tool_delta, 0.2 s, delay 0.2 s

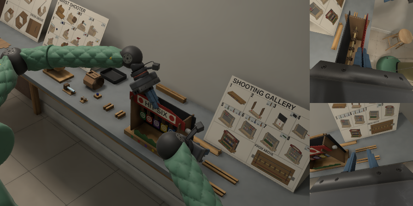R 199 916 1013, 56 57 60, 73 0 -68, 32. L 46 908 1245, 50 74 -45, -68 0 -74, 2. Base. Camera 1124, 3 58 81, 100 -4 0

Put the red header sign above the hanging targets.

R500500500 L499500501499500501522 B500500500
